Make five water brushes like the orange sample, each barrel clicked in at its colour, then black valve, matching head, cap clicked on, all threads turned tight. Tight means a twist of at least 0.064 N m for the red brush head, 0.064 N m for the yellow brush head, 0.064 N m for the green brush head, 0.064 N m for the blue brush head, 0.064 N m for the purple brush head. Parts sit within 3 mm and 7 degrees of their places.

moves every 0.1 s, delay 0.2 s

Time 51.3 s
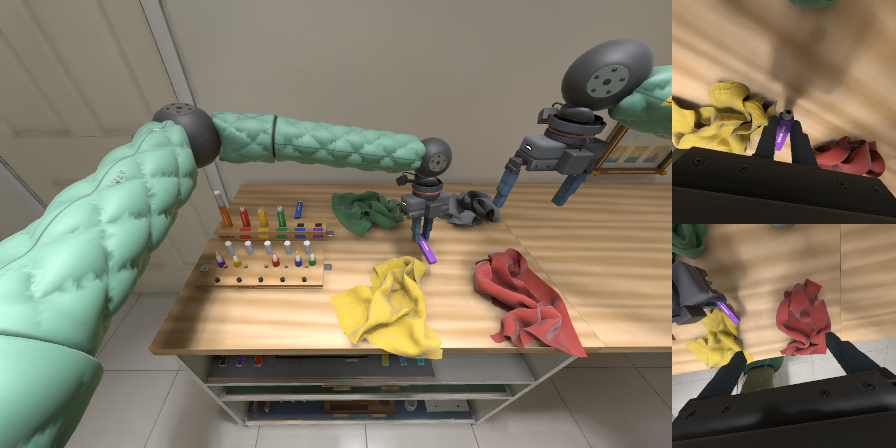C540 R593572349500600500600500503110e686546271 L553613369505599485596500527019e426541363

L458476515518504504500e473467489
L455478515518504504500
L454480516518504504500
L454485517518504504500
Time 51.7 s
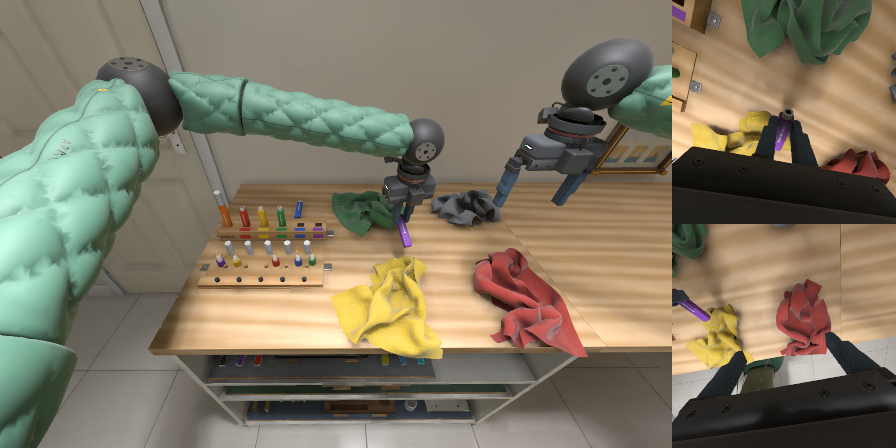C540 R593572349500600500600500503110e687546271 L538602375498599511598499521019e415524358

L453488517519503504500
L453490516519503503500e468485485
L455492516518504503500e468488485
L456495515518504503500e468494486
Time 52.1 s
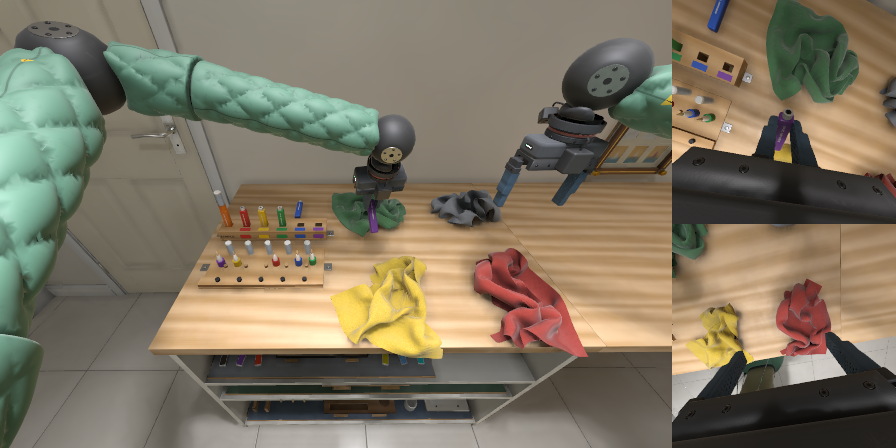C540 R593572349500600500600500503110e687546271 L519596383494593537599500516019e399514352

L459498514518504502500e470500488
L461500513519504502500
L466502512519504502500
L471506511519503501500
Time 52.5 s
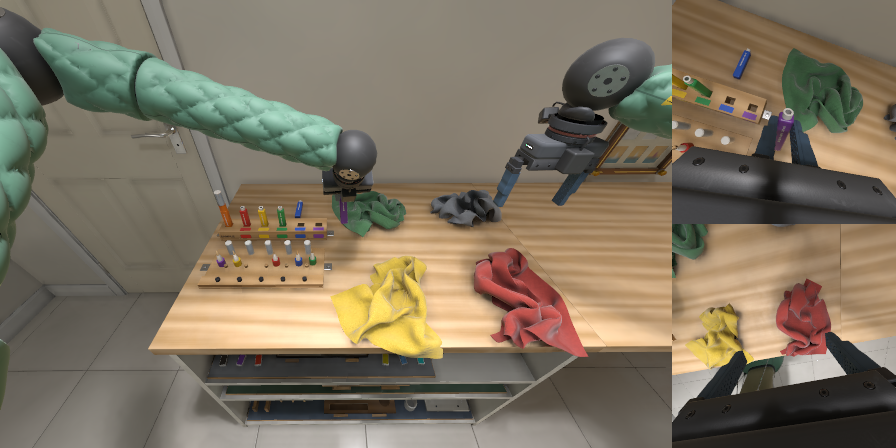C540 R594572349500600500600500503110e687546271 L501594389494579561600500510019e384510345

L475508510519503501500
L481511507519504501500
L487512505517504501500
L493513502513503500500
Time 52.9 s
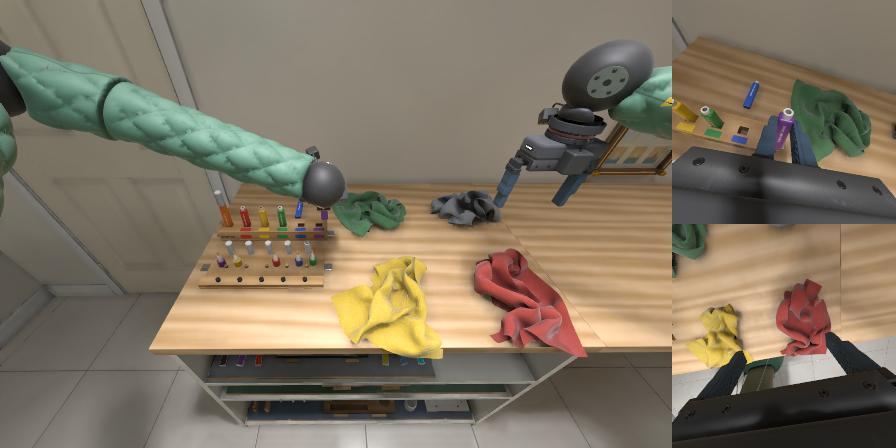C540 R594572350500600500600500503110e687546271 L488597395497560580600500505019e375514342

L497511501509502500500
L499507499
L499502499
hold
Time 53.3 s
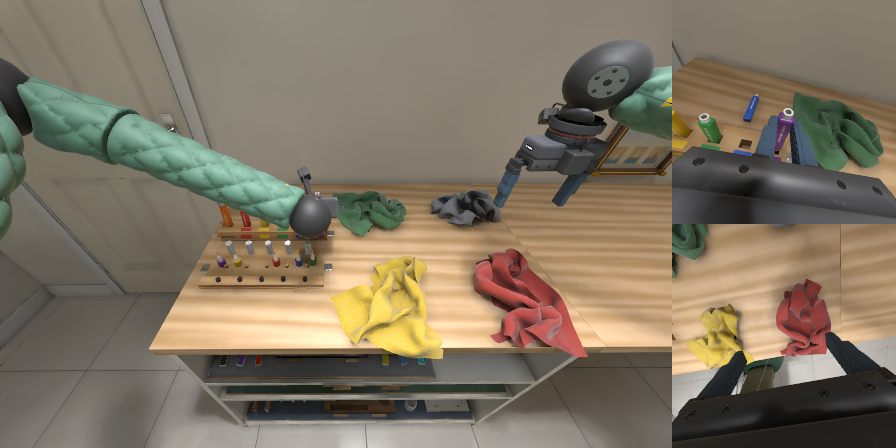C540 R594572349500600500600500503110e687546270 L485603396500543590600500500019e373521343

hold
L499505499
L499511500e505508505
L499514500e507510506
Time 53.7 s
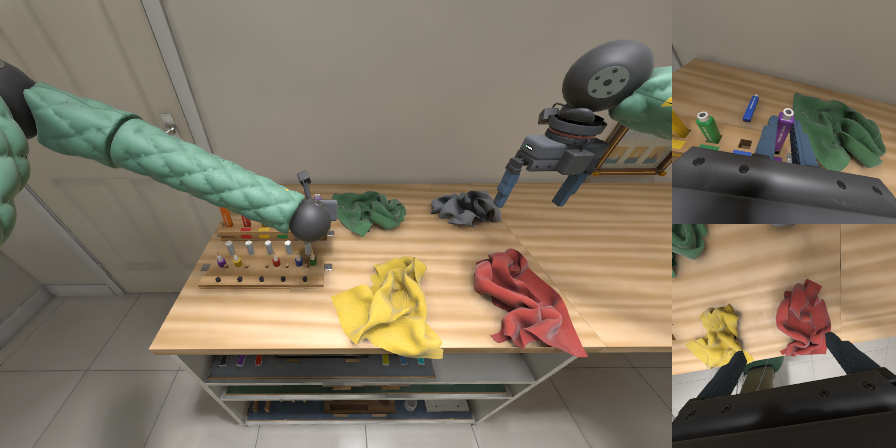C540 R594572349500600500600500503110e687546270 L485604396500542591600500500019e373522343

L499513500e506511506
L499513499e505512506
L499515498e506513506
L499518499
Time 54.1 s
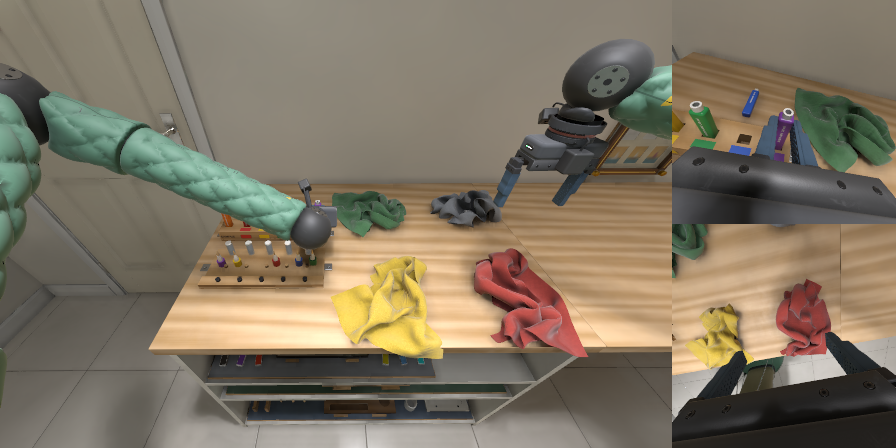C540 R594572349500600500600500503110e687546270 L485610397500542591600500500019e374525345

L499517499
L499515500
hold
hold
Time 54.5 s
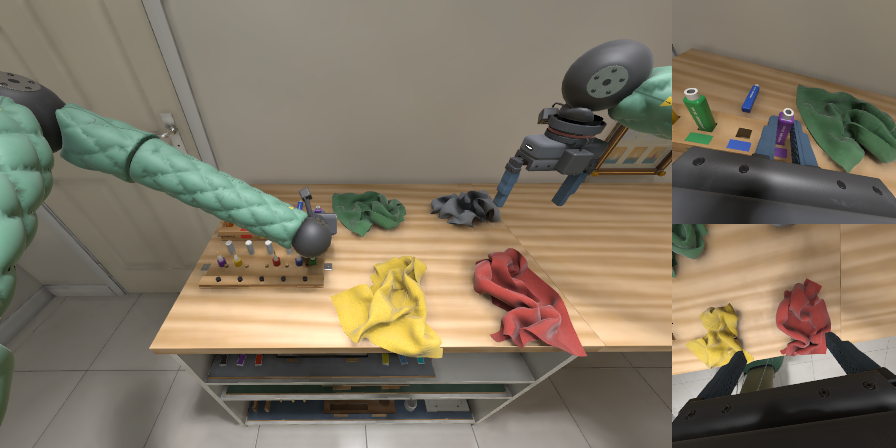C540 R594572350500600500600500503110e687546271 L485614397500540591600500500019e375529347

hold
L499503500
L499500500498500500511
L499499499
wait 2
